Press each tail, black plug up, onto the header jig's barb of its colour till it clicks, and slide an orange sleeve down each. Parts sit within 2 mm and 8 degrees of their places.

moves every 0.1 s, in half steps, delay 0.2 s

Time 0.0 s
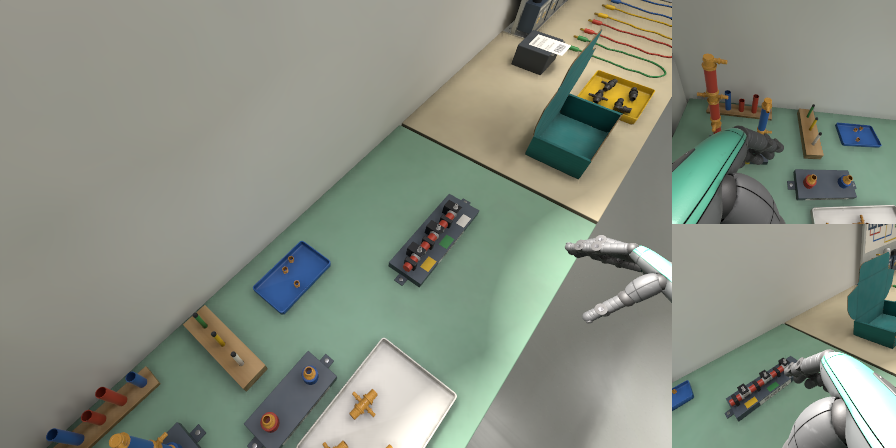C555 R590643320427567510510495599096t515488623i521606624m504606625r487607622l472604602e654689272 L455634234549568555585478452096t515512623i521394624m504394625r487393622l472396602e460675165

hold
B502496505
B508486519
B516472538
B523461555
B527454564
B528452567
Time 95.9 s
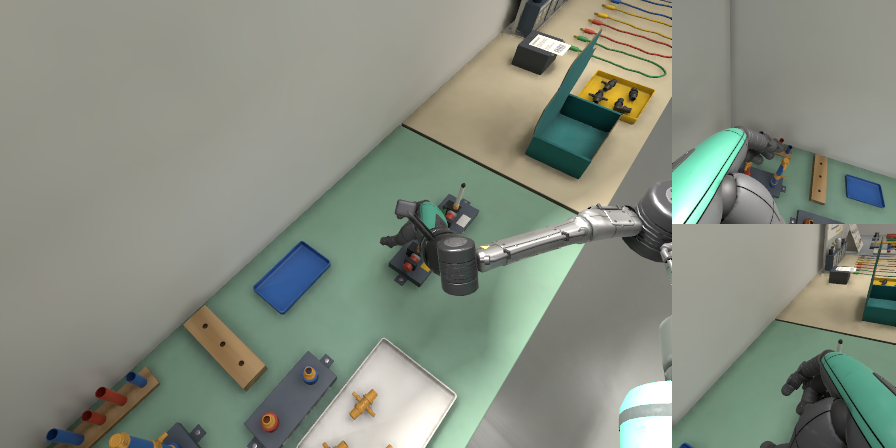C555 R520654353445577532552501586033t515513624i515581626m506543574r490540566l479539559e615620332 L444584231532568566595477478096t515512623i521394624m504394625r487393622l472396602e484619164

hold
R500500500
hold
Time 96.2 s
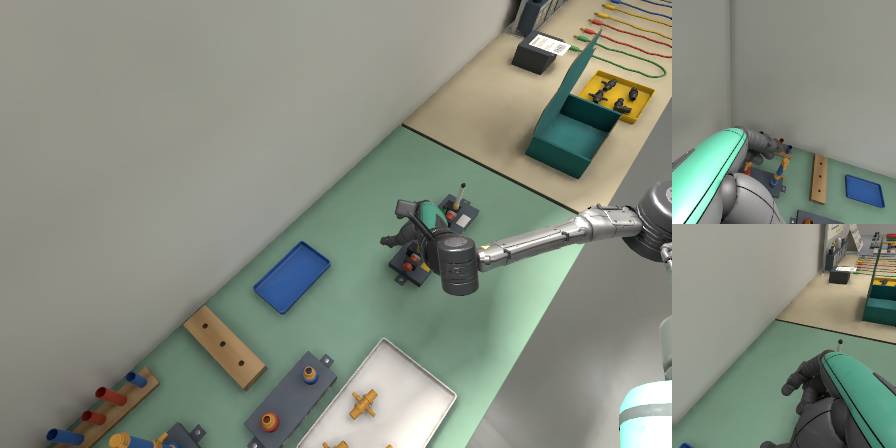C555 R520654353445577532552501586033t515513624i515581626m506543574r490540566l479539559e615620332 L444584231532568566595477478096t515512623i521394624m504394625r487393622l472396602e484619164

done
